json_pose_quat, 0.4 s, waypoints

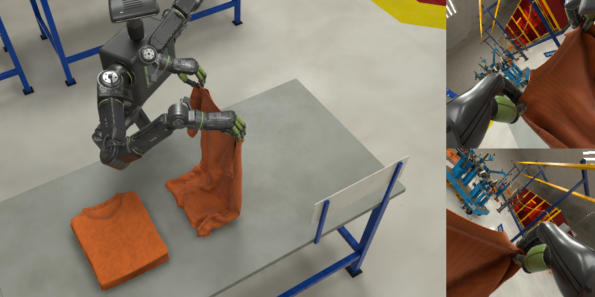R 602 -231 470, 52 21 -83, 63 56 54, 0, tips 16 39 124, 22 55 126, 4 54 126, -12 48 122, -28 49 109. L 358 -89 463, 36 22 -91, -79 -45 -42, 0, tips 15 -45 122, 20 -57 125, 4 -54 124, -13 -51 122, -28 -53 109. Base. Camera 1120 -1215 1721, -33 55 -77, 87 49 -1
{"right": {"position": [0.602, -0.231, 0.470], "rotation": [0.196, 0.415, 0.861, 0.219], "gripper": 0.000, "thumb": [0.016, 0.039, 0.124], "index": [0.022, 0.055, 0.126], "middle": [0.004, 0.054, 0.126], "ring": [-0.012, 0.048, 0.122], "little": [-0.028, 0.049, 0.109]}, "left": {"position": [0.358, -0.089, 0.463], "rotation": [0.189, -0.845, 0.490, -0.103], "gripper": 0.000, "thumb": [0.015, -0.045, 0.122], "index": [0.020, -0.057, 0.125], "middle": [0.004, -0.054, 0.124], "ring": [-0.013, -0.051, 0.122], "little": [-0.028, -0.053, 0.109]}, "base": [0.000, 0.000, 0.000]}

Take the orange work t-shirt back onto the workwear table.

{"right": {"position": [0.605, -0.227, 0.462], "rotation": [0.196, 0.416, 0.862, 0.215], "thumb": [0.018, 0.063, 0.114], "index": [0.019, 0.038, 0.119], "middle": [0.005, 0.046, 0.121], "ring": [-0.013, 0.048, 0.122]}, "left": {"position": [0.359, -0.084, 0.457], "rotation": [0.187, -0.845, 0.490, -0.102], "thumb": [0.018, -0.063, 0.113], "index": [0.020, -0.043, 0.120], "middle": [0.004, -0.050, 0.122], "little": [-0.027, -0.054, 0.109]}}
